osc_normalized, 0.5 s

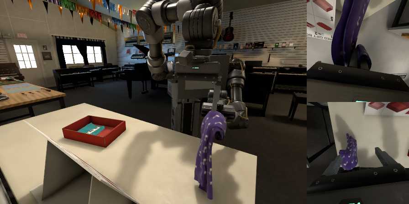R 600 -257 1118, 0 0 -100, -50 -87 0, 100. L 596 -170 1028, 85 -48 -23, 49 87 -3, 4. Base. Camera 976 -432 1254, -94 14 -30, 15 99 -2

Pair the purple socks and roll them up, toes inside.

[0.000, 0.000, 0.000, 0.000, 0.000, 0.000, -0.82, -0.007, 0.006, -0.001, -0.060, 0.027, 0.012, 1.00, 0.000, 0.000, 0.000]
